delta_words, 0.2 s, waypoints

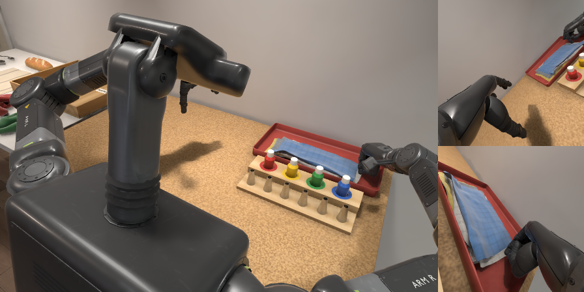R 445 563 722, -3 95 32, -10 -33 94, 0, tips 21 44 80, 19 37 119, 6 43 74, -10 40 66, -22 39 60. L -44 378 793, 19 97 17, -72 26 -65, 96, tips 15 12 123, 24 -104 125, 6 -106 125, -10 -40 66, -22 -39 60. Base. Camera 1380, 2 56 83, 100 -3 0

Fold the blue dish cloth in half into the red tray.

R right 2 away 3 tipaway 0t500500500i500500500m500501500r500500500l500500500 L right 0t500500500i500498500m500500500r500500500l500500499 B500500500
